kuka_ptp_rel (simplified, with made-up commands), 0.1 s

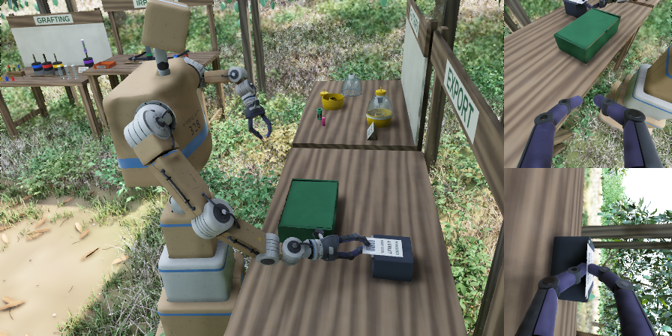R joints 34 24 -71 43 30 11 66, 618 -271 77, 95 26 -16, 17 -3 99, 0, tips 0 -7 145, 0 6 146. L joints -33 65 31 120 -65 13 133, 289 342 182, 33 -64 -69, -88 -47 0, 16, tips 0 17 146, 0 -16 147. Torso joints 584. Base. Camera 415 -1249 921, -10 87 -49, 99 7 -9

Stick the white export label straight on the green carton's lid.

R: PTP_REL {A1 -0.27, A2 2.64, A3 -0.53, A4 5.45, A5 -0.05, A6 -2.93, A7 -0.67}
L: PTP_REL {A1 3.12, A2 1.18, A3 -4.34, A4 0.29, A5 1.87, A6 -1.24, A7 1.64}
L: GRIP(16.6)
SET_base({forward -0.1, left 0.1, turn_left -0.04})
